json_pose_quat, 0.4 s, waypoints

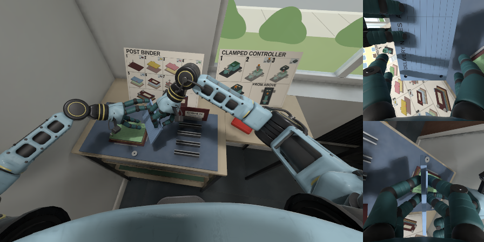R 417 80 200, -19 53 -82, -27 78 57, 1, tips 19 -9 129, 19 9 130, -19 9 130, -19 -8 131. L 467 149 181, 28 -79 -54, -18 51 -84, 112, tips 19 66 131, 19 -66 131, -19 -66 131, -19 66 131. Base. Camera 124 -2 650, 54 -3 -84, -5 -100 0
{"right": {"position": [0.417, 0.080, 0.200], "rotation": [0.051, 0.159, -0.942, -0.292], "gripper": 0.001, "thumb": [0.019, -0.009, 0.129], "index": [0.019, 0.009, 0.130], "middle": [-0.019, 0.009, 0.130], "ring": [-0.019, -0.008, 0.131]}, "left": {"position": [0.467, 0.149, 0.181], "rotation": [0.079, -0.149, 0.866, -0.471], "gripper": 0.112, "thumb": [0.019, 0.066, 0.131], "index": [0.019, -0.066, 0.131], "middle": [-0.019, -0.066, 0.131], "ring": [-0.019, 0.066, 0.131]}, "base": [0.000, 0.000, 0.000]}

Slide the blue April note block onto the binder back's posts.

{"right": {"position": [0.417, 0.081, 0.200], "gripper": 0.000, "thumb": [0.019, 0.013, 0.117], "index": [0.019, -0.026, 0.104], "middle": [-0.019, -0.026, 0.104], "ring": [-0.019, 0.027, 0.103]}, "left": {"position": [0.473, 0.129, 0.167], "rotation": [0.076, -0.150, 0.861, -0.480]}, "base": [0.000, 0.000, 0.001]}
